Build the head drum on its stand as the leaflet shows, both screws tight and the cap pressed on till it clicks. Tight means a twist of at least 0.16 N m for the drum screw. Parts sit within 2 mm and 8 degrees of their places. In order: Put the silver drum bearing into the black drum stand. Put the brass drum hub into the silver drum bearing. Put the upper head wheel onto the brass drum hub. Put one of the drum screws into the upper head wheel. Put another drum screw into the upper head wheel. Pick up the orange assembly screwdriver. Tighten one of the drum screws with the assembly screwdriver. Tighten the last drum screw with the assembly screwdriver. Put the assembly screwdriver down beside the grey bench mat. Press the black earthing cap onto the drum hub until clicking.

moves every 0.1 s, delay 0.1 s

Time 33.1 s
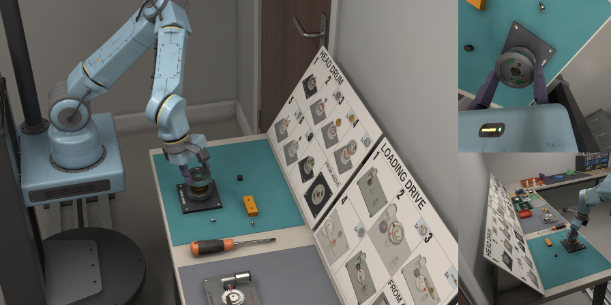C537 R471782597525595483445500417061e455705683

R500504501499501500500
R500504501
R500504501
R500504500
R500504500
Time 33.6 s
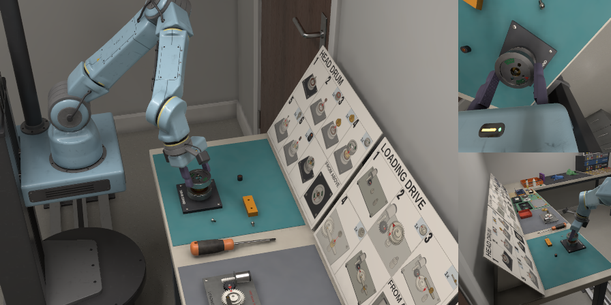C537 R471784598525595482444499417061e457706683

hold
R500501500
R500501500
R500502500
hold
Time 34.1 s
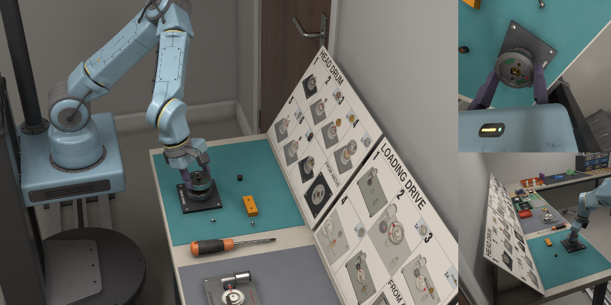C537 R471785598525595482444499417061e457706683

R500502500
R500502500
R500503500
R500503500
hold
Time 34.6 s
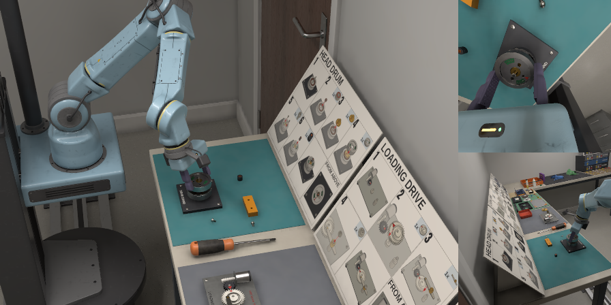C537 R471787598525595482444499417061e458707683

R500501500
R500502500
hold
R500502500
R499503500
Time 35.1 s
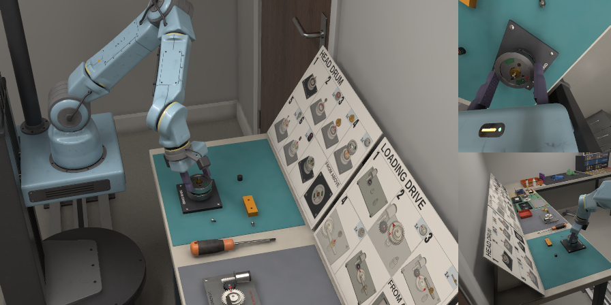C537 R471788598525595482444499417061e458708683

R500503500
R500501500
hold
hold
R500500500500500500511
hold
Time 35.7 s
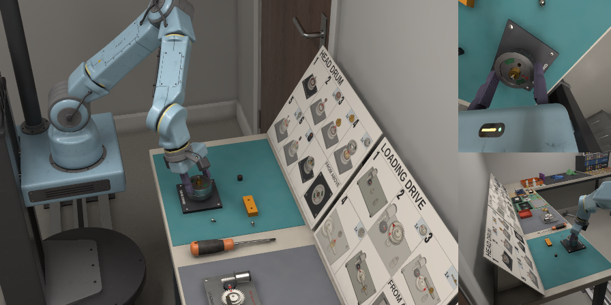C537 R471788598525595482444499417063e458708682

hold
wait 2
R499500499
R498500496
R498500496
hold
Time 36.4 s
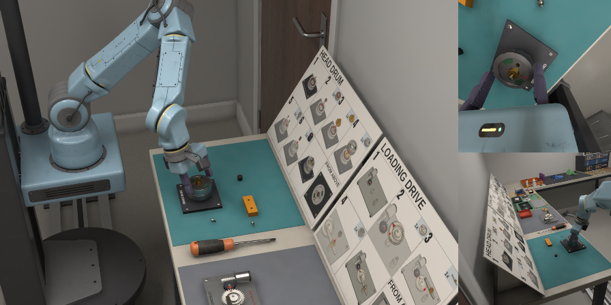C537 R470788597525595482444499417072e458708681

hold
hold
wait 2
R499493500
R500484500500499500500
R501476500500494501500
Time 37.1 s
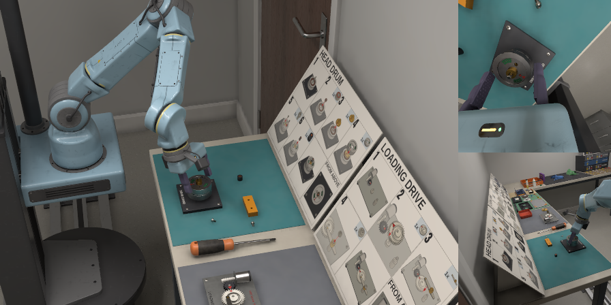C537 R470785597525595482445499417072e457706682

R502474499500487502460
R504482498501474503460
R506493496502462505460
R506500495501457506460
R505503496500456506470
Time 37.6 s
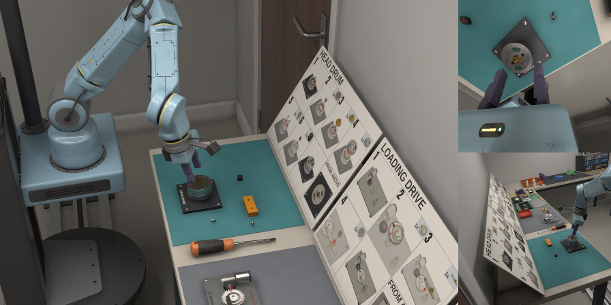C537 R472778595524597495487498401041e449698675

R505505496499455506500
R505506495499455505500
R505506495498456505500
R505506494496456505500
R505506494495455504500
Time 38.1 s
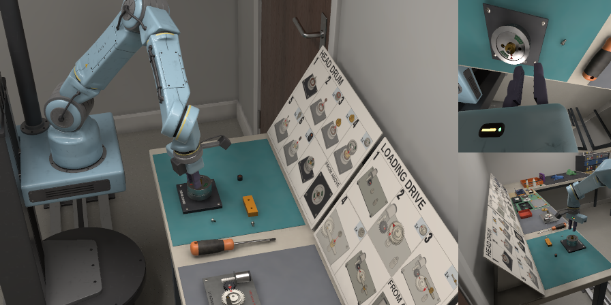C537 R475781592510599508571499430018e445698659

R505506494495455503500
R506506493494455502500
R506506493494455502500e500502493
R506505493494456501500e499500494
R507506493494456499500e495498493
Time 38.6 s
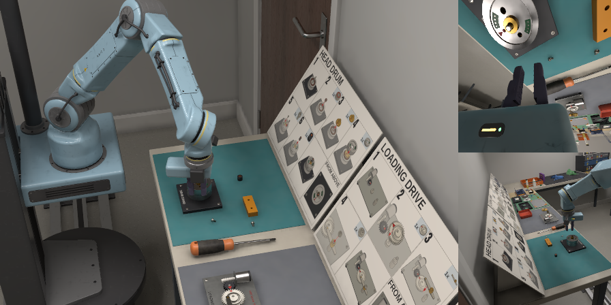C537 R478784589500600502600500507018e444698653

R507506493494456498500
R507506493494456497500
R507506493494455496500
R507507493495456496500
R506509495496462496500
